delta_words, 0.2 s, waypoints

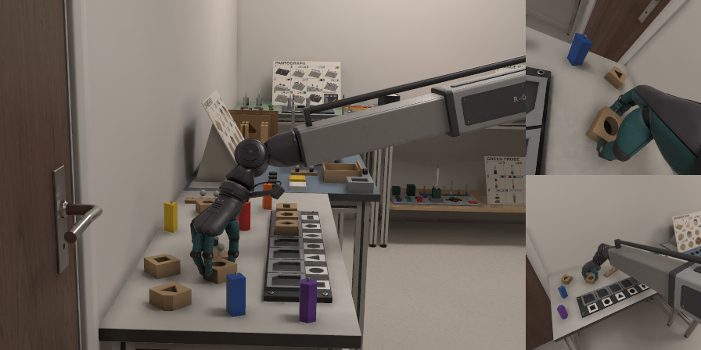R -84 476 1310, 0 100 1, -68 0 -73, 52, tips 15 11 123, 24 78 123, 6 78 124, -8 31 78, -18 32 70. Base. Camera 504, 0 22 98, 100 -2 0

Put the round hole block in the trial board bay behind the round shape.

R right 0 tipaway 0 close 17t501522496i499491499m500489497r500499496l502499496
